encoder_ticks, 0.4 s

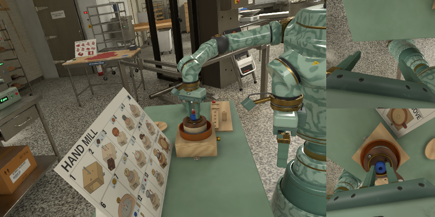R joints 91 12 -93 73 -125 102 158, 528 -40 158, 0 0 -100, 78 -62 0, 28. L joints 116 79 -110 133 127 -106 64, 334 331 219, 0 0 -100, -39 -92 0, 108. Torso joints 377. Base. Camera 582 825 598, 8 -91 -41, -99 -2 -14
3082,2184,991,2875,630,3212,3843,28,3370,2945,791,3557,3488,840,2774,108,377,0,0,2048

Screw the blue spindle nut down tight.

3081,2186,991,2879,628,3213,3852,40,3370,2945,791,3557,3488,840,2774,108,377,0,0,2048
